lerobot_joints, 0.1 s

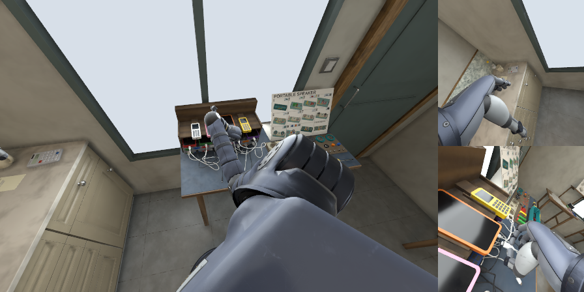R joints 17 11 30 89 -41 -108 90, 381 -560 136, 4 -9 -99, -69 -73 4, 1, tips 18 35 106, 21 57 108, 7 45 62, -10 43 56, -22 42 51. L joints 84 15 -50 88 45 -108 51, 607 60 520, 0 0 -100, -100 0 0, 96, tips 15 12 123, 21 -106 124, 4 -106 125, -13 -107 122, -28 -104 102. Torso joints 909. Base. Head -53 50. Camera 97 -61 756, 39 -51 -76, -79 -61 0
{"right_j1.pos": 16.5, "right_j2.pos": 11.2, "right_j3.pos": 29.8, "right_j4.pos": 88.5, "right_j5.pos": -40.7, "right_j6.pos": -107.5, "right_j7.pos": 90.4, "right_grip.pos": 1, "right_thumb_x.pos": 18.5, "right_thumb_y.pos": 35.2, "right_thumb_z.pos": 105.8, "right_index_x.pos": 20.9, "right_index_y.pos": 56.7, "right_index_z.pos": 108.3, "right_middle_x.pos": 6.6, "right_middle_y.pos": 44.8, "right_middle_z.pos": 62.4, "right_ring_x.pos": -10.1, "right_ring_y.pos": 42.8, "right_ring_z.pos": 56.1, "right_little_x.pos": -22.0, "right_little_y.pos": 42.0, "right_little_z.pos": 50.9, "left_j1.pos": 84.0, "left_j2.pos": 15.3, "left_j3.pos": -50.4, "left_j4.pos": 88.2, "left_j5.pos": 45.5, "left_j6.pos": -107.9, "left_j7.pos": 50.6, "left_grip.pos": 100, "left_thumb_x.pos": 15.1, "left_thumb_y.pos": 12.0, "left_thumb_z.pos": 123.1, "left_index_x.pos": 21.1, "left_index_y.pos": -105.6, "left_index_z.pos": 124.2, "left_middle_x.pos": 4.0, "left_middle_y.pos": -106.2, "left_middle_z.pos": 125.3, "left_ring_x.pos": -12.5, "left_ring_y.pos": -106.9, "left_ring_z.pos": 121.5, "left_little_x.pos": -28.1, "left_little_y.pos": -104.4, "left_little_z.pos": 102.2, "t1.pos": 908.9, "forward.pos": 0.0, "left.pos": 0.0, "turn_left.pos": 0.0, "pan.pos": -52.6, "tilt.pos": 49.7}

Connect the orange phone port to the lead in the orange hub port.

{"right_j1.pos": 18.2, "right_j2.pos": 11.8, "right_j3.pos": 30.1, "right_j4.pos": 85.9, "right_j5.pos": -41.1, "right_j6.pos": -107.3, "right_j7.pos": 91.6, "right_grip.pos": 0, "right_thumb_x.pos": 20.3, "right_thumb_y.pos": 47.4, "right_thumb_z.pos": 99.6, "right_index_x.pos": 20.9, "right_index_y.pos": 44.3, "right_index_z.pos": 100.4, "right_middle_x.pos": 6.6, "right_middle_y.pos": 44.8, "right_middle_z.pos": 62.3, "right_ring_x.pos": -10.3, "right_ring_y.pos": 43.0, "right_ring_z.pos": 56.0, "right_little_x.pos": -21.6, "right_little_y.pos": 42.0, "right_little_z.pos": 50.9, "left_j1.pos": 84.0, "left_j2.pos": 15.3, "left_j3.pos": -50.4, "left_j4.pos": 88.2, "left_j5.pos": 45.5, "left_j6.pos": -108.0, "left_j7.pos": 50.6, "left_grip.pos": 100, "left_thumb_x.pos": 15.0, "left_thumb_y.pos": 12.0, "left_thumb_z.pos": 123.1, "left_index_x.pos": 21.1, "left_index_y.pos": -105.6, "left_index_z.pos": 124.2, "left_middle_x.pos": 4.0, "left_middle_y.pos": -106.2, "left_middle_z.pos": 125.3, "left_ring_x.pos": -12.6, "left_ring_y.pos": -106.9, "left_ring_z.pos": 121.5, "left_little_x.pos": -28.2, "left_little_y.pos": -104.4, "left_little_z.pos": 102.2, "t1.pos": 908.9, "forward.pos": 0.1, "left.pos": -0.1, "turn_left.pos": 0.0, "pan.pos": -52.5, "tilt.pos": 49.7}
